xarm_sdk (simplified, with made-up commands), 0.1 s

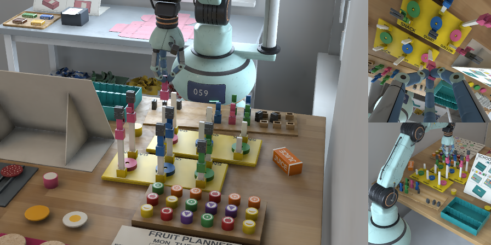R 578 -25 246, -1 -2 -100, -4 -100 2, 4, tips 0 -9 146, 9 5 145, -9 6 146. Base. Camera 1990 338 862, -87 -19 -46, -22 98 1
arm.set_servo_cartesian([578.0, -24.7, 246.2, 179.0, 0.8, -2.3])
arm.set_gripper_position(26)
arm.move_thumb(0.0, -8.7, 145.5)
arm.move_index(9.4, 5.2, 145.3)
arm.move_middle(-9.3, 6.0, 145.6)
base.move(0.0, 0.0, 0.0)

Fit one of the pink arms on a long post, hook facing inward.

arm.set_servo_cartesian([578.0, -24.1, 243.8, 179.0, 0.5, -2.5])
arm.set_gripper_position(0)
arm.move_thumb(0.0, -1.0, 141.5)
arm.move_index(-3.7, -0.2, 138.2)
arm.move_middle(4.4, 0.6, 137.6)
base.move(-0.1, 0.1, 0.0)
